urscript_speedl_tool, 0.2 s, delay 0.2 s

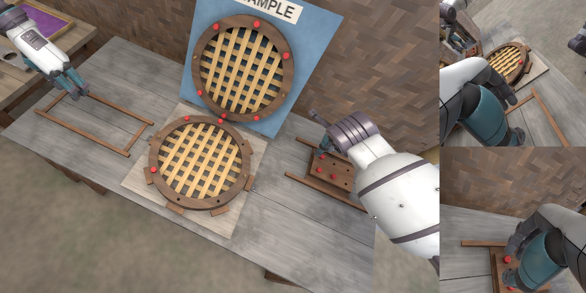R 437 605 342, 0 100 0, 82 0 57, 26, tips 21 35 154, 34 81 155, 9 81 154. L -364 527 436, 3 100 1, -89 2 45, 42, tips 21 -26 153, 29 -89 154, 6 -89 155. Base. Camera 729, 12 87 47, 99 -13 0

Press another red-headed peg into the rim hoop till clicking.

speedl(in_tool([-0.010, 0.026, 0.092, 0.00, 0.00, 0.00]), a=5) # right
rq_move(201) # right
set_thumb([0.000, 0.000, 0.000]) # right
set_index([0.000, 0.000, 0.000]) # right
set_middle([0.000, 0.000, 0.000]) # right
speedl(in_tool([0.000, 0.000, 0.000, 0.00, 0.00, 0.00]), a=5) # left
rq_move(164) # left
set_thumb([0.000, 0.000, 0.000]) # left
set_index([0.000, 0.000, 0.000]) # left
set_middle([0.000, 0.000, 0.000]) # left
set_base([0.000, 0.000, 0.00])
